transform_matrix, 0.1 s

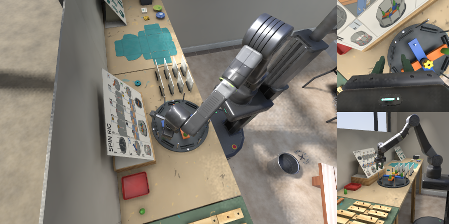R 601 132 168, 16 -12 -98, -56 -83 1, 46. Base. Camera 692 405 917, -17 -45 -88, -95 31 2
matrix: 0.814 -0.557 0.164 0.601 -0.544 -0.830 -0.119 0.132 0.203 0.007 -0.979 0.168; gripper: 0.046
base: 0.000 0.000 0.000

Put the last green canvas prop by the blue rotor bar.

matrix: 0.875 -0.429 0.226 0.631 -0.414 -0.904 -0.111 0.171 0.251 0.004 -0.968 0.162
